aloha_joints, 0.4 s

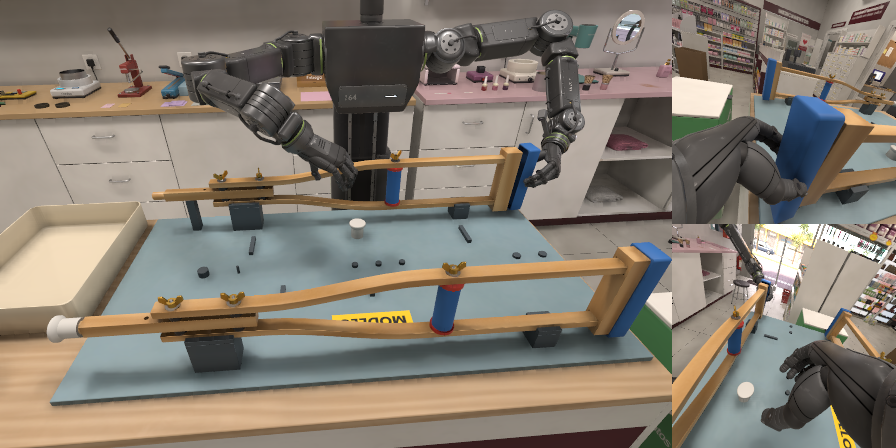R joints 89 46 -89 83 128 -73 -36, 507 -140 203, -36 10 -93, 26 97 0, 50, tips 13 8 104, 18 71 105, 3 71 105, -10 71 102, -22 69 93. L joints 32 102 -73 111 13 28 122, 385 356 117, 5 -81 -58, -100 -8 2, 40, tips 14 -10 105, 20 -63 106, 6 -62 106, -9 -37 47, -19 -35 42. Torso joints 789. Base. Camera 1205 -182 551, -83 6 -55, 8 100 -1
[0.553, 1.787, -1.266, 1.942, 0.222, 0.483, 2.138, 0.49, 0.014, -0.010, 0.105, 0.020, -0.063, 0.106, 0.006, -0.062, 0.106, -0.009, -0.037, 0.047, -0.019, -0.035, 0.042, 1.547, 0.796, -1.554, 1.448, 2.241, -1.269, -0.635, 0.62, 0.013, 0.008, 0.104, 0.018, 0.071, 0.105, 0.003, 0.071, 0.105, -0.010, 0.071, 0.102, -0.022, 0.069, 0.093, 0.789, 0.000, 0.000, 0.000]

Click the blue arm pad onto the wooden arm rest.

[0.582, 1.856, -1.296, 2.045, 0.288, 0.329, 2.119, 0.31, 0.016, -0.045, 0.095, 0.018, -0.047, 0.102, 0.005, -0.046, 0.100, -0.009, -0.037, 0.047, -0.019, -0.035, 0.043, 1.547, 0.795, -1.554, 1.447, 2.241, -1.269, -0.635, 0.62, 0.013, 0.008, 0.104, 0.018, 0.071, 0.105, 0.003, 0.071, 0.105, -0.010, 0.071, 0.102, -0.023, 0.072, 0.092, 0.789, 0.000, 0.000, 0.000]
